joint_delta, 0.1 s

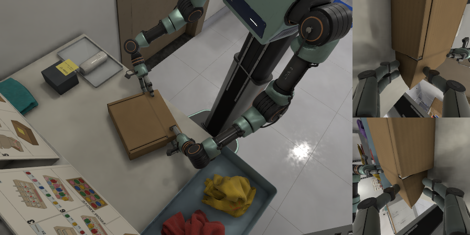R joints 3 9 60 68 -81 69, 384 -123 55, -2 84 -55, -6 -55 -83, 46, tips 0 -31 145, 12 31 147, -12 32 146. L joints 2 7 69 55 -82 76, 389 122 58, -5 -73 -68, 2 -68 73, 48, tips 0 33 145, 12 -32 147, -12 -32 147. Torso joints 912. Base. Camera 738 513 1080, -34 -39 -86, -87 48 12

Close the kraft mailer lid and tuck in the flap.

R490498527476505523484t500510498i500501500m500500500 L500499504493500506484t500494499i500500500m500500500 B500500500
